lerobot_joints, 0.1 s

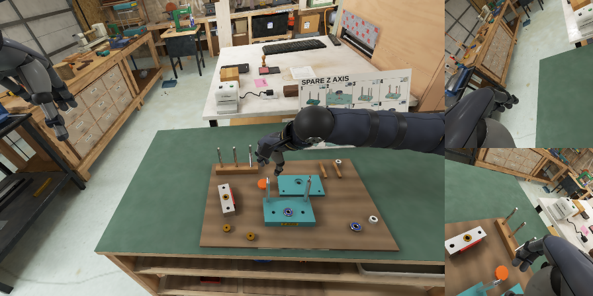R joints 41 42 -57 113 27 -77 55, 528 -160 202, 0 0 -100, 100 7 0, 36, tips 15 21 124, 24 72 125, 6 72 125, -10 40 66, -22 39 59. L joints 85 45 -56 102 62 -97 46, 583 221 497, 0 0 -100, -100 0 0, 96, tips 15 12 123, 21 -106 124, 4 -106 125, -13 -107 122, -28 -104 102. Torso joints 906. Base. Camera 188 97 646, 72 -26 -64, -44 -89 -13
{"right_j1.pos": 41.3, "right_j2.pos": 42.0, "right_j3.pos": -57.4, "right_j4.pos": 112.8, "right_j5.pos": 26.9, "right_j6.pos": -77.0, "right_j7.pos": 54.9, "right_grip.pos": 38, "right_thumb_x.pos": 14.8, "right_thumb_y.pos": 21.1, "right_thumb_z.pos": 124.3, "right_index_x.pos": 24.0, "right_index_y.pos": 71.9, "right_index_z.pos": 125.1, "right_middle_x.pos": 6.2, "right_middle_y.pos": 72.3, "right_middle_z.pos": 125.4, "right_ring_x.pos": -10.2, "right_ring_y.pos": 40.5, "right_ring_z.pos": 65.9, "right_little_x.pos": -21.6, "right_little_y.pos": 38.7, "right_little_z.pos": 59.4, "left_j1.pos": 84.8, "left_j2.pos": 45.3, "left_j3.pos": -56.1, "left_j4.pos": 102.0, "left_j5.pos": 62.4, "left_j6.pos": -96.6, "left_j7.pos": 46.3, "left_grip.pos": 100, "left_thumb_x.pos": 15.1, "left_thumb_y.pos": 12.0, "left_thumb_z.pos": 123.1, "left_index_x.pos": 21.1, "left_index_y.pos": -105.7, "left_index_z.pos": 124.2, "left_middle_x.pos": 4.0, "left_middle_y.pos": -106.2, "left_middle_z.pos": 125.3, "left_ring_x.pos": -12.5, "left_ring_y.pos": -106.9, "left_ring_z.pos": 121.5, "left_little_x.pos": -28.1, "left_little_y.pos": -104.4, "left_little_z.pos": 102.2, "t1.pos": 905.8, "forward.pos": 0.0, "left.pos": 0.0, "turn_left.pos": 0.0}

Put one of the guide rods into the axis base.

{"right_j1.pos": 46.5, "right_j2.pos": 34.4, "right_j3.pos": -57.3, "right_j4.pos": 99.7, "right_j5.pos": 28.2, "right_j6.pos": -74.5, "right_j7.pos": 49.8, "right_grip.pos": 38, "right_thumb_x.pos": 14.7, "right_thumb_y.pos": 21.2, "right_thumb_z.pos": 124.3, "right_index_x.pos": 24.0, "right_index_y.pos": 71.9, "right_index_z.pos": 125.1, "right_middle_x.pos": 6.2, "right_middle_y.pos": 72.3, "right_middle_z.pos": 125.5, "right_ring_x.pos": -10.3, "right_ring_y.pos": 40.6, "right_ring_z.pos": 65.5, "right_little_x.pos": -21.6, "right_little_y.pos": 39.4, "right_little_z.pos": 59.5, "left_j1.pos": 84.8, "left_j2.pos": 45.3, "left_j3.pos": -56.0, "left_j4.pos": 102.1, "left_j5.pos": 62.5, "left_j6.pos": -96.7, "left_j7.pos": 46.4, "left_grip.pos": 100, "left_thumb_x.pos": 15.1, "left_thumb_y.pos": 12.0, "left_thumb_z.pos": 123.1, "left_index_x.pos": 21.1, "left_index_y.pos": -105.7, "left_index_z.pos": 124.2, "left_middle_x.pos": 4.0, "left_middle_y.pos": -106.2, "left_middle_z.pos": 125.3, "left_ring_x.pos": -12.5, "left_ring_y.pos": -106.9, "left_ring_z.pos": 121.5, "left_little_x.pos": -28.1, "left_little_y.pos": -104.4, "left_little_z.pos": 102.2, "t1.pos": 905.8, "forward.pos": 0.1, "left.pos": 0.0, "turn_left.pos": 0.0}
